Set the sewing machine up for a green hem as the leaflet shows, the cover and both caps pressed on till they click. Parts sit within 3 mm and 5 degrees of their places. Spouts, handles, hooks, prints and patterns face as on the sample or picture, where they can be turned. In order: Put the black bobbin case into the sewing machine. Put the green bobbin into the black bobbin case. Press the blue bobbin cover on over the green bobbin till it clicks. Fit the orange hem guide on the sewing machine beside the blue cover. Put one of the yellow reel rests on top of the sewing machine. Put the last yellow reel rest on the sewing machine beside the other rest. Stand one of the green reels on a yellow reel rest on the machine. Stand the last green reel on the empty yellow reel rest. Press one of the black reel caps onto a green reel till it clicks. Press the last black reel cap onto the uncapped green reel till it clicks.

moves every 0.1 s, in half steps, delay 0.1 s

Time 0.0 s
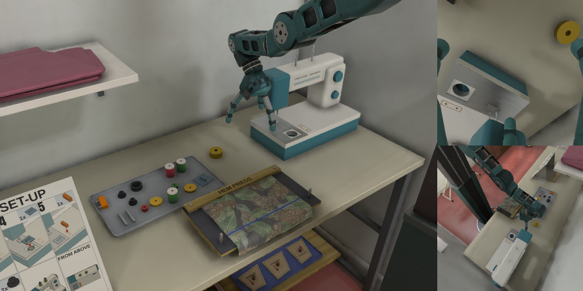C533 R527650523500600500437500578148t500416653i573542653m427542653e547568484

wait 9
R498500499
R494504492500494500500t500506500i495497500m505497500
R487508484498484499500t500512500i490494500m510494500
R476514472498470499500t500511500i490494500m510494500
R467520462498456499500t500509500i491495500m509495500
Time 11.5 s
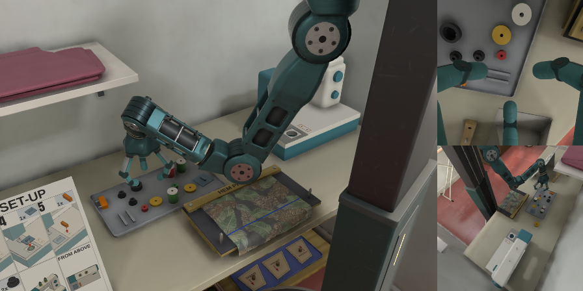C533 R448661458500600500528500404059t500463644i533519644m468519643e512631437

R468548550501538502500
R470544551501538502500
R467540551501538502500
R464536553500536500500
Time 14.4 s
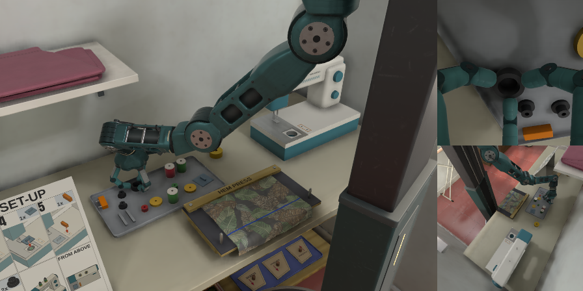C533 R434688481500600501476500403031t500474636i520511636m480511636e492616448

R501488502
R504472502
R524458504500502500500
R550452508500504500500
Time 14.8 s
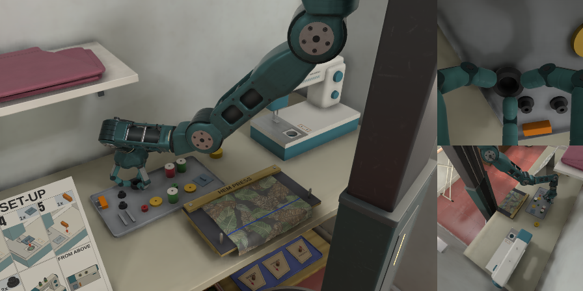C533 R434684482500600501476500403031t500474636i519511636m481511636e495619448

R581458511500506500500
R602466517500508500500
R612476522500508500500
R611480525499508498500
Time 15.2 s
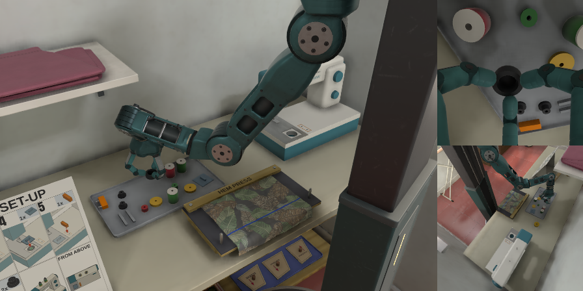C533 R452675484499600501471501404031t500474637i519511636m481511636e512630446

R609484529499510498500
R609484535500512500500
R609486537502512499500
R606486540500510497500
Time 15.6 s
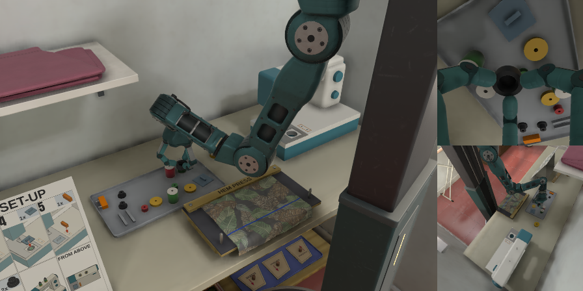C533 R475672491498600501464500407031t500474637i519511636m481511636e527635445

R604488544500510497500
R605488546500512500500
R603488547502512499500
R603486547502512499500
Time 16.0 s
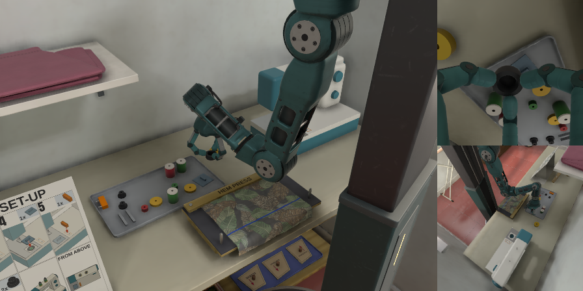C533 R498669500498600501456500410031t500474637i519511636m481511636e538637444

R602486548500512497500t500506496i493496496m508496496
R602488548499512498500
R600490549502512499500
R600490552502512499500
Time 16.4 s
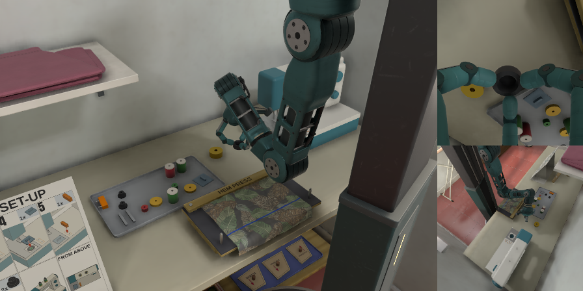C533 R519666510499600500449499414031t500474636i519511636m481511637e542638445

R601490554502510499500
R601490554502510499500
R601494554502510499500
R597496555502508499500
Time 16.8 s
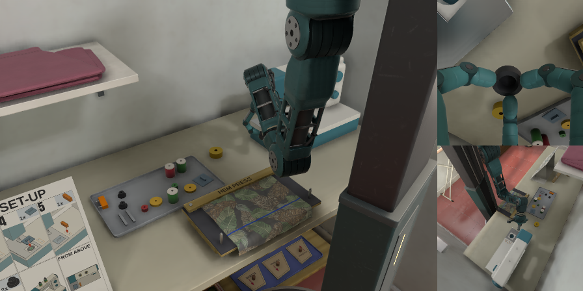C533 R541664521499600501442500418031t500474636i519511636m481511637e545637451

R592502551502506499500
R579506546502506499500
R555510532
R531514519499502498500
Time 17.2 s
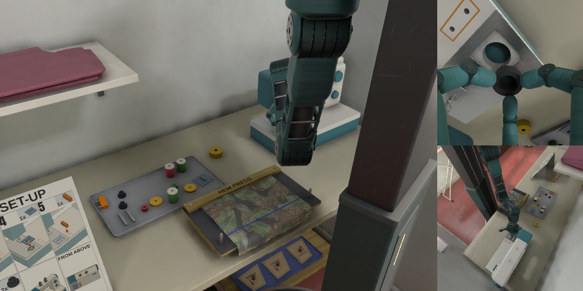C533 R559665532499600501438500421031t500474636i519511636m481511637e549635458

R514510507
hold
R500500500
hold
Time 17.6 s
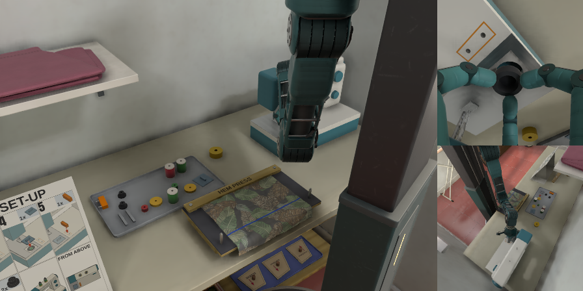C533 R562667533499600500438500422031t500474636i519511636m481511637e549635459

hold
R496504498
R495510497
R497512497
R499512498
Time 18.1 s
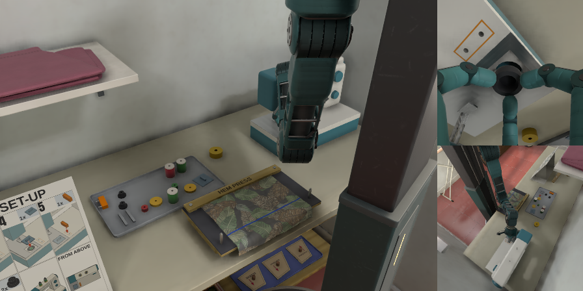C533 R561668533499600500438500421031t500474636i519511636m481511637e549635458

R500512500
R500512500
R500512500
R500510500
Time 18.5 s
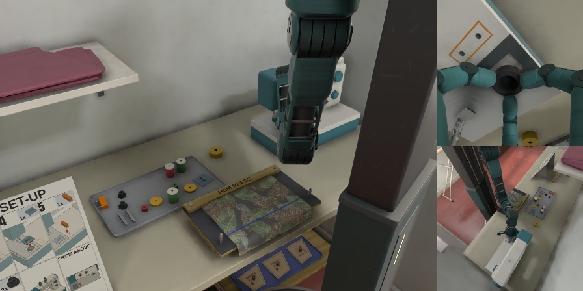C533 R561671533499600500438500421031t500474636i519511636m481511637e549636457

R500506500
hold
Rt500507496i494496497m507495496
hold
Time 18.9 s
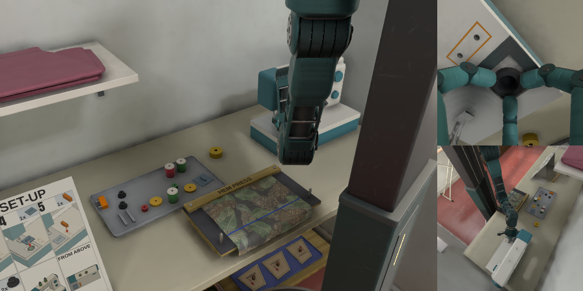C533 R561672533499600500438500422031t500474636i519511636m481511637e549636456

Rt500505497i495497498m505496497
R500502500t500502499i498499499m502499499
R500504500t500499500i500500499m499500500
Rt500498500i501501499m499501500
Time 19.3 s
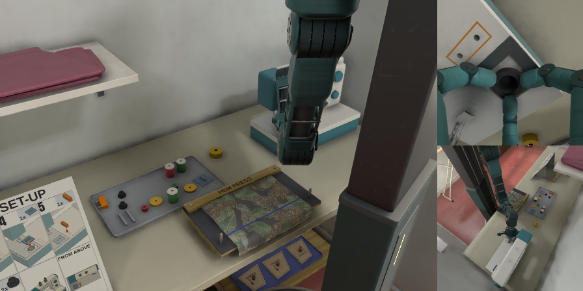C533 R561672533499600500438500422031t500474636i519511637m481511637e549636456

Rt500497500i502501500m498501500
Rt500495500i507504500m494503500
R499498498i507504500m493504500
R495490497t500498500
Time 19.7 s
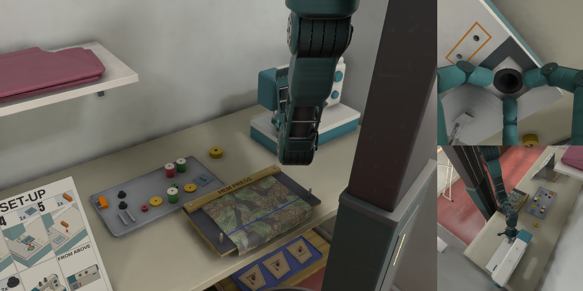C533 R561672533499600500438500422041t500469636i524514636m476514637e549636456

R485482491
R462482479
R439488467500498500500t500501500
R420496457500496500500
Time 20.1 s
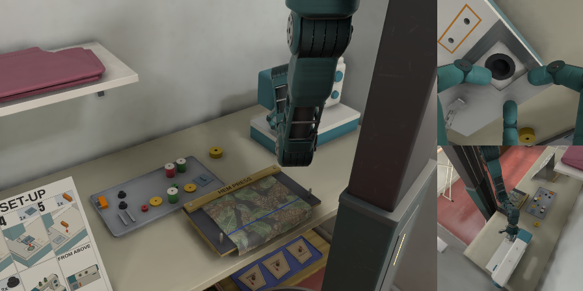C533 R554669529499600501438500421046t500469636i526515636m473516637e547636453

R411502452500494500500
R407506450500494500500
R407508450500494500500
R407510450498494501500
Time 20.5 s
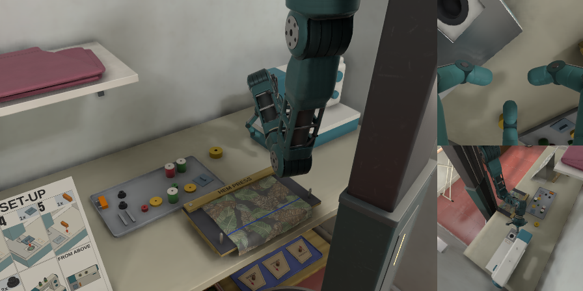C533 R535670518500600501442501419045t500469636i527515636m473516637e544638446

R405510451498494501500
R405512451498492501500
R407514453498492501500
R407514453498494501500
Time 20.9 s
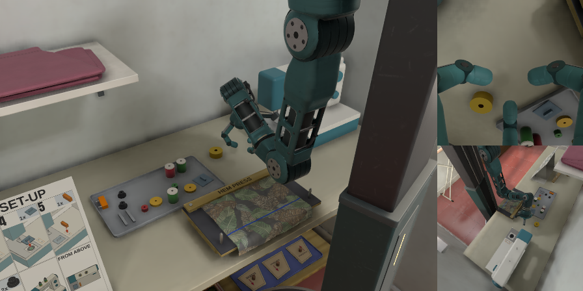C533 R515672508500600501446501416045t500469636i527515636m473516637e542638443

R407512453500494500500
R407514453500492500500
R405514451498492501500
R405514451498494501500
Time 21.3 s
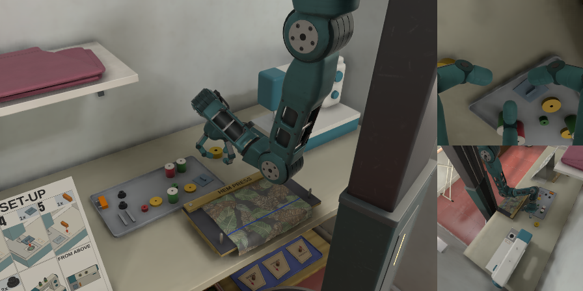C533 R495675498501600501451502413045t500469636i527515636m473516637e536637443

R407514453498494501500
R407514453498494501500
R408514451498494501500
R416516458
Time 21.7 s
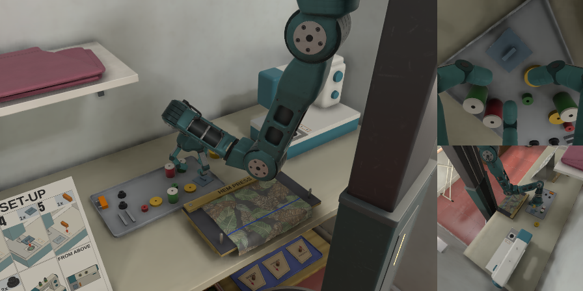C533 R475678488501600501454501411045t500469636i527515636m473516637e525635444

R430520465498496501500
R451520475
R474518485
R491510495
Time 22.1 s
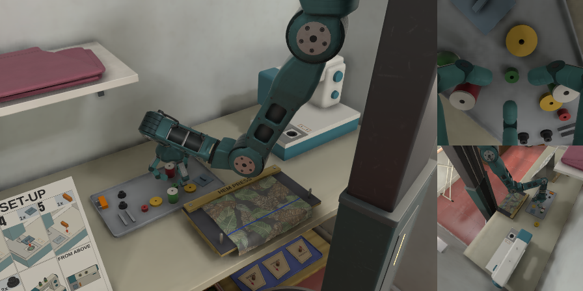C533 R464682482501600501456501410045t500469636i527515636m473516637e519633444

R499504498
hold
hold
R501508502500498500500t500506500i496498500m505497499
R501516502
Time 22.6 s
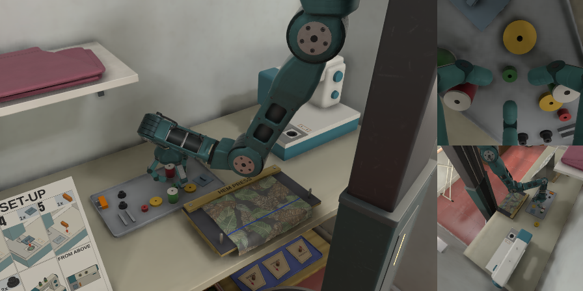C533 R464683482500600501456501410045t500469636i526515636m473516637e518633444

R500524500498498501500i496498500m505497500
R500524500498498501500t500503500i496498500m504498500
R500518500i496498500m504498500
R500508500t500502500i496498500m504497500
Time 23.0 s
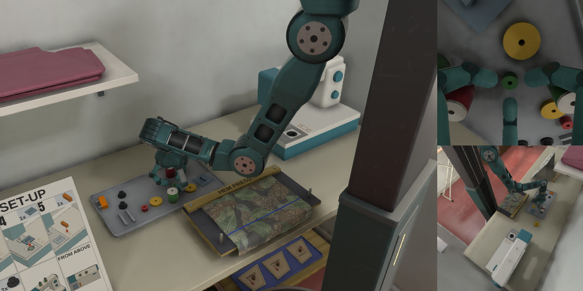C533 R464688482500600500457500410033t500476636i522512636m479512636e519633444

R498502501t500503500i496498500m504498500
Rt500503500i496498500m504498500
Rt500504500i496498500m504498500
Rt500504500i496498500m504498500
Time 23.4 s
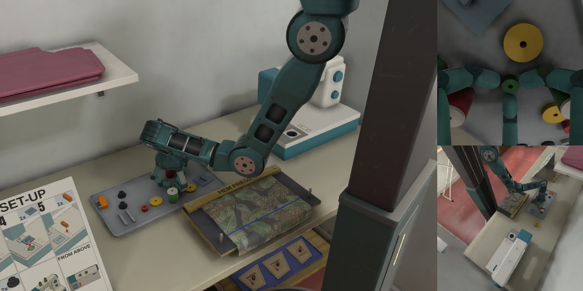C533 R464688482500600500457500410023t500479636i517510636m484510636e519633444

Rt500504500i496498500m504498500
Rt500504500i496498500m504497500
Rt500504500i500500499m500500499
Rt500499500i499499499m501499499
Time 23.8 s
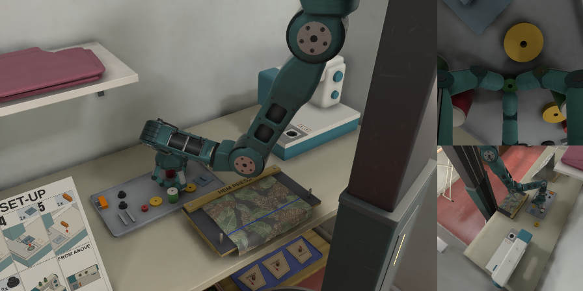C533 R464688482500600500457500410016t500484637i514508637m487508637e519633444

Rt500501498i496498497m504498497
Rt500502498i495497497m505497497
hold
Ri495497497m505497497
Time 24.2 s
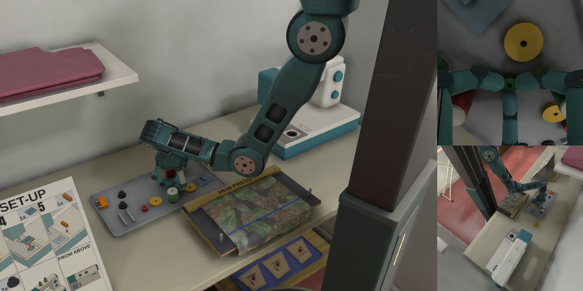C533 R464688482500600500457500410015t500483636i514508636m487507636e519633444

Rt500504498i494497497m506497497
Ri493496496m506496496
Rt500505497m507496495
R502500499i492495495m508495495
R502490499
R504476502
R517458512
R541450521500502500500
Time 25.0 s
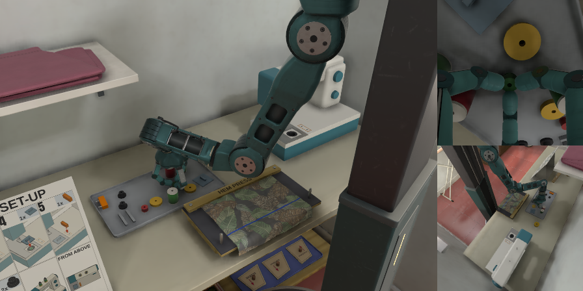C533 R464685482500600500457500410015t500483636i513508636m487507637e520633444

R568454535500506500500
R587466545500506500500
R593472550500506500500
R596476550502508499500
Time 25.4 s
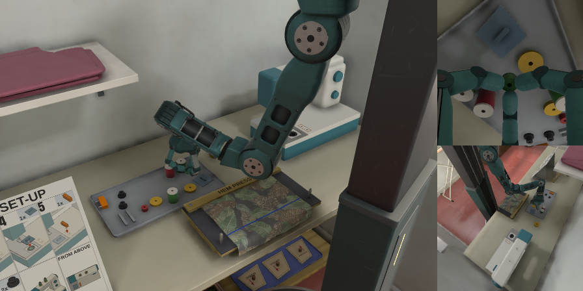C533 R479676490499600500454499411015t500484636i513508636m487507637e529636444

R596480550500508497500
R597482552500508497500
R596482553500510500500
R596482550502510499500
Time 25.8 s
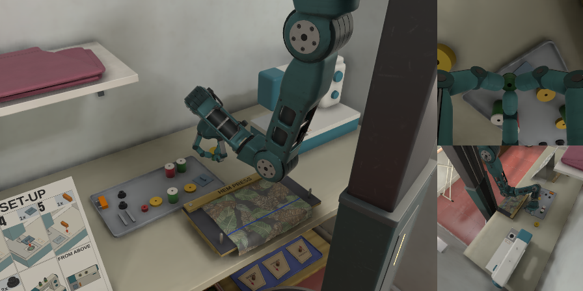C533 R500672501500600500449499414015t500484636i513508636m487507637e537637444

R596484550502510499500
R597484552502510499500
R597486552502510499500
R597486552502508499500
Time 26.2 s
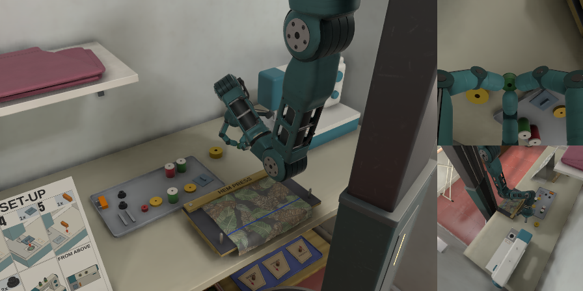C533 R520668512499600500443499418015t500484636i513508636m487507637e542638446

R597488552502508499500
R597490552502508499500
R597492552500508497500
R596494550500508497500
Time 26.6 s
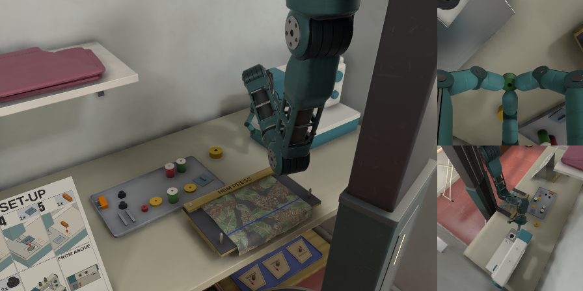C533 R541666523499600500438500421015t500484636i513508636m487507637e545637452

R589496548502506499500
R577502540502504499500
R554508528
R530514517500502500500
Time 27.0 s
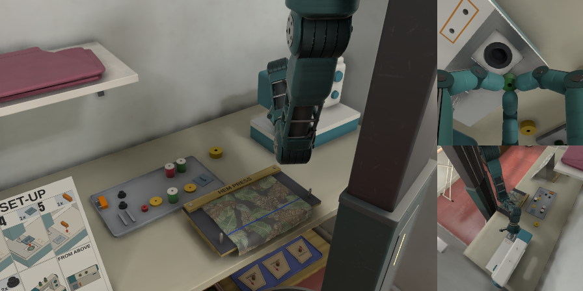C533 R559666532500600500435500424015t500484636i513508636m487507637e548635459

R511510507
hold
hold
hold
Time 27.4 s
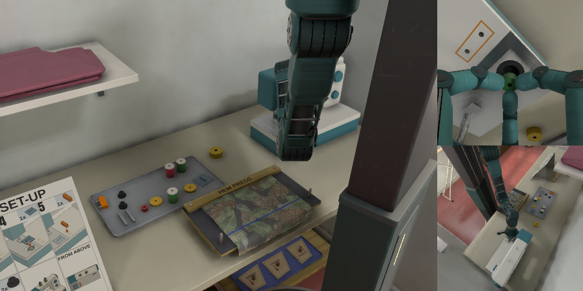C533 R561667534499600500434500424015t500484636i513508636m487507637e549635459

hold
R499508498
R499516498
R499520498t500504498i492495494m508495494
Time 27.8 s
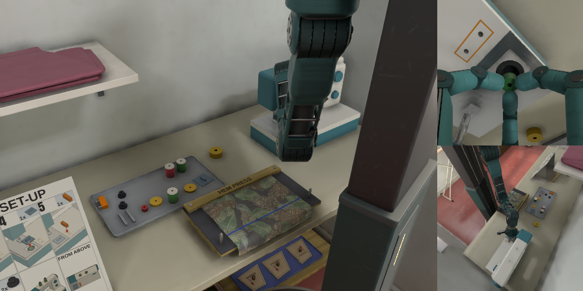C533 R561669533500600500434500424015t500484636i513508636m487507637e549635459

R500518500
R502516499
R500510500
R500506500
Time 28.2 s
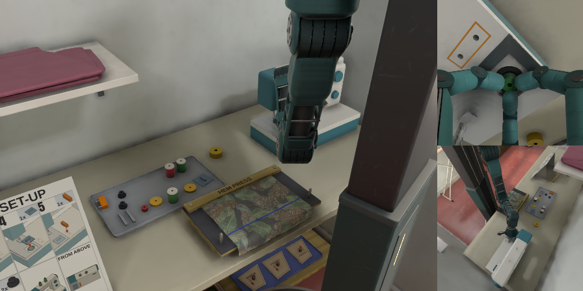C533 R561672533500600500434500424015t500484636i513508636m487507637e549635457

hold
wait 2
R500500500t500502499i496497497m504497497
R500502500t500500501i499500500m501500500
Rt500499500i501500500m499500500
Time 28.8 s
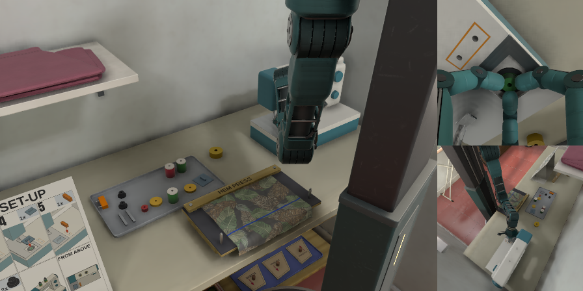C533 R561673533500600500434500424015t500483637i513508636m487507637e549635457

R500502500t500498500i502501500m498501500
Rt500497499i503502500m497502500
R499498498t500493500i507504500m492504500
R493490495t500493500i507504500m492505500
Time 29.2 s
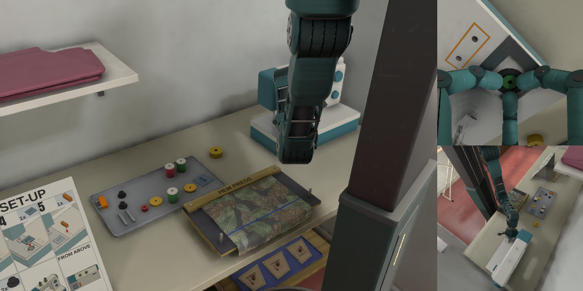C533 R561673533500600500434500424022t500479636i517510636m484509637e549635457

R483482488500496500500
R461482475500490500500i503502500
R441488460499482498500
R423498447499474498500
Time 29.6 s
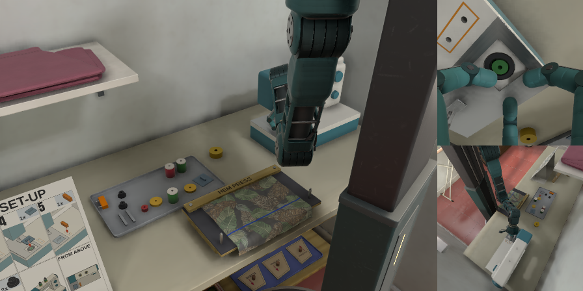C533 R554670528500600500440500420035t500474637i522513636m478513637e547637453

R410504442497466500500
R408508441496464501500
R411510446496462501500
R415512451496462501500
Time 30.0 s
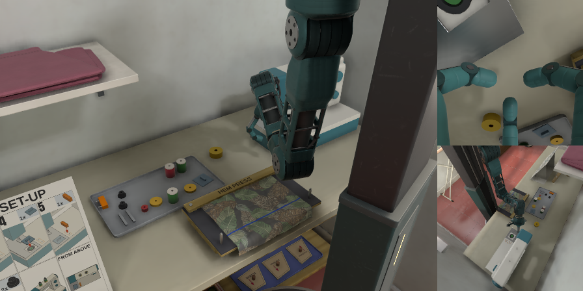C533 R535671516501600498462499407035t500474637i522513636m478513637e545638443

R418514454496462501500
R418514457496462501500
R415514456497462503500
R415514456497462503500
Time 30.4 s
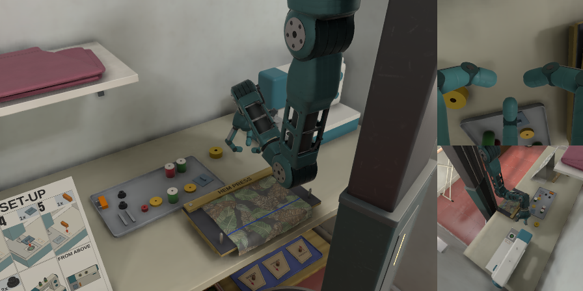C533 R517674507502600496490496401035t500474637i522513636m478513637e546639438

R412516456494462502500
R406518455494462502500
R403520455495464504500
R413526460497470503500
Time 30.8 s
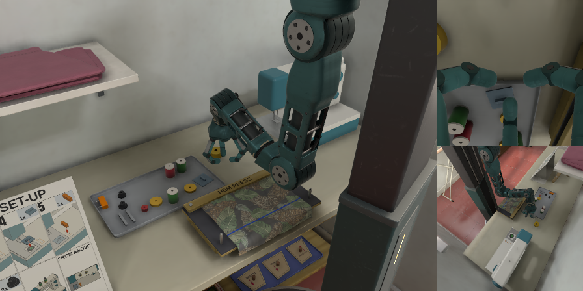C533 R498678497503600494517493402035t500474637i522513636m478513637e544638438

R428528469497478503500
R452528480498486501500
R475524489500494503500
R491516495500498503500
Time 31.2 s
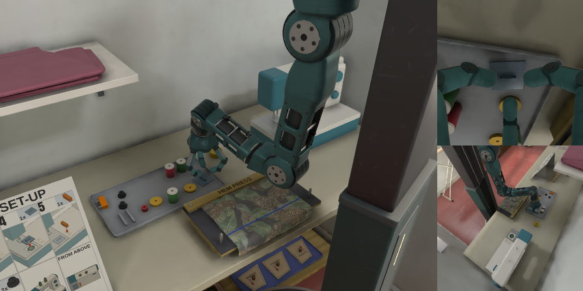C533 R487683492503600493529493404035t500474637i522513636m478513637e541638440

hold
hold
hold
R501506502t500506500i496497500m504497500
R501516502
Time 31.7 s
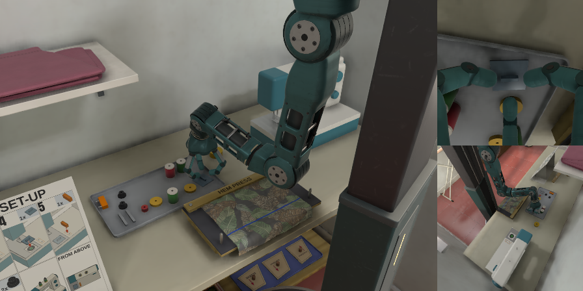C533 R486684492502600493529493405035t500475637i522513636m478513637e541638439

R503522500t500506500i496497500m505497500
R503522500t500504500i496497500m505497500
R500516500t500503500i496497500m505497500
R500510500t500503500i496497500m505497500
